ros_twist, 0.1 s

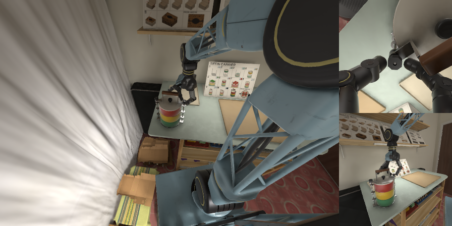R 530 0 223, 0 0 -100, 87 49 0, 28, tips 0 -27 176, 30 123 158, 0 25 178, -30 120 161. Base. Camera 18 189 697, 66 -12 -74, -18 -98 0

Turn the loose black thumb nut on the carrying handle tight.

twist: {linear: {x: 0.000, y: 0.000, z: 0.000}, angular: {x: 0.00, y: 0.00, z: 0.00}}
gripper: {position: 0.026}
thumb: {thumb_x: 0.000, thumb_y: 0.019, thumb_z: -0.001}
index: {index_x: 0.000, index_y: 0.000, index_z: 0.000}
middle: {middle_x: 0.000, middle_y: 0.000, middle_z: 0.000}
ring: {ring_x: 0.000, ring_y: 0.000, ring_z: 0.000}
cmd_vel: {linear: {x: 0.000, y: 0.000}, angular: {z: 0.00}}
